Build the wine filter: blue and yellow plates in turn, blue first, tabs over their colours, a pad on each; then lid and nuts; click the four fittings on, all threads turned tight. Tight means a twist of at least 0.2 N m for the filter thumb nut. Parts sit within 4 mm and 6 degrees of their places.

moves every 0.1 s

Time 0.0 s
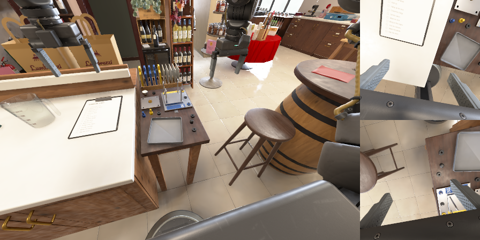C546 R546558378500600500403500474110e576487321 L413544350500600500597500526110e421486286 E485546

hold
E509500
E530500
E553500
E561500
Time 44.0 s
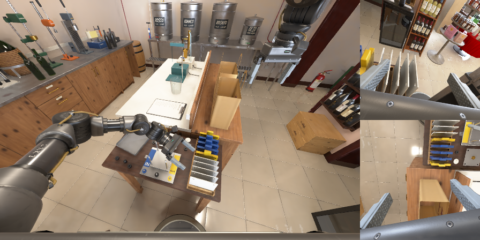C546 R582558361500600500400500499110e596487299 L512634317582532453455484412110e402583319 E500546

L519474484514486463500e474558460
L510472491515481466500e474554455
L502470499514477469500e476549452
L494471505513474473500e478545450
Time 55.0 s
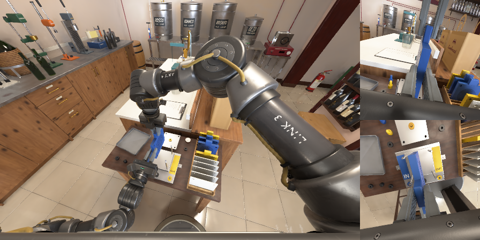C546 R469620344500600500597500474023e521527317 L466634332526501597597500474013e390634247 E500546

L501499499
hold
hold
R501498500
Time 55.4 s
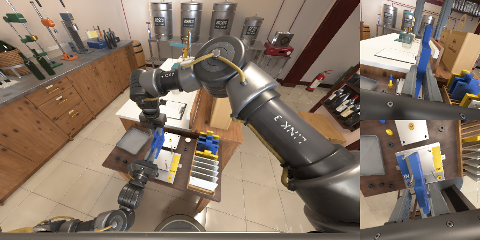C546 R469620344500600500597500474034e521527317 L466634332526501597597500474013e390634247 E500546

R501491500
R502483500
R512483499 L500500500499500496500
R525489498500500500485 L499502500498500490500
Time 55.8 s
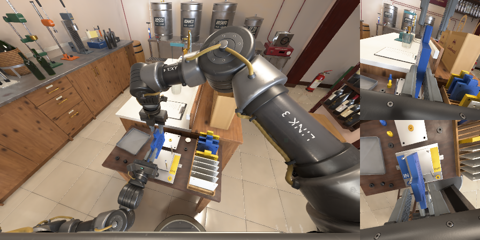C546 R472614344500600500597500474035e524523317 L466634332526501597596496474013e390634247 E500546

R539501498 L499504500495500481500
R549512498 L498506501493499472500e498499499
R553519498 L499507501491500467500
R552519498 L498507501491500465500
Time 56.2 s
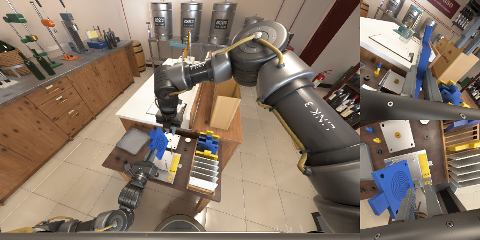C546 R489619344500600500597500474019e540522323 L465637332526501597588459476013e389634247 E500546

R550517497e544503510 L497507500490500463500
R545516497e541503507 L496507500490500463500
R534512497e529502504 L497508500491500464500
R522508498 L497510500491500467500
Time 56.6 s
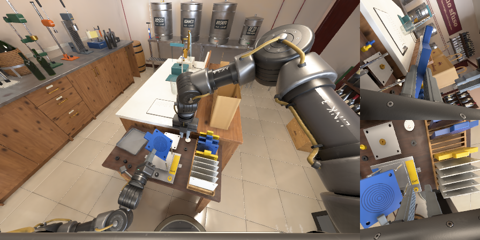C546 R506625343500600500597500474019e556524327 L464640333526500596558420485013e388634245 E500546

R511503500 L497512500492500469500
R503501500 L496513501493500473500
L497516501494500477500e501501499
L497518500494500480500e501502499
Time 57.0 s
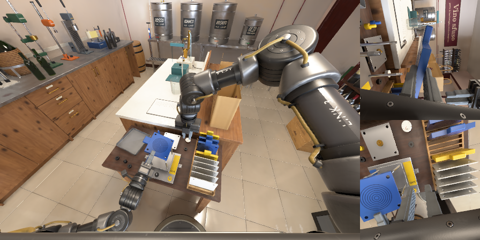C546 R507625343500600500597500474019e559524327 L463646333527500596526404493013e389634243 E500546

L498520500495500483500e503502498
L497522500496500486500e504503496
L497522501497500488500e505502497
L497520500497500489500e505503497
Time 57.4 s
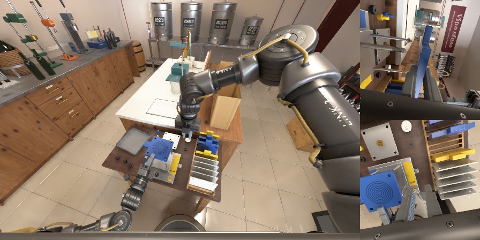C546 R507625343500600500597500474019e558524327 L461654333527501596507400499013e390635242 E500546

L498515500498500491500e505502498
L499510500499500494500
hold
hold
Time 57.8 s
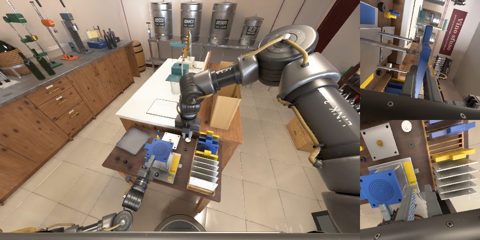C546 R507625343500600500597500474019e558524327 L461658333527501596500400501013e391636242 E500546

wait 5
L500499499
hold
hold
L500499500
R501500499500501500500
R502501496500505500500
R505503492500511500500
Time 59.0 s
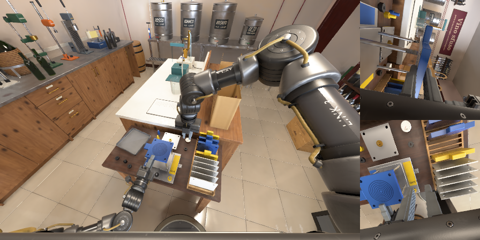C546 R508625342500600500596500472019e559524327 L461658333527501596500400501013e391636242 E500546

R509507484500522500500 L501499500
R513510476500532500500 L501499501500499500500
R515513471500539500500 L501500501
R516512470500541500500e517513503 L501501500
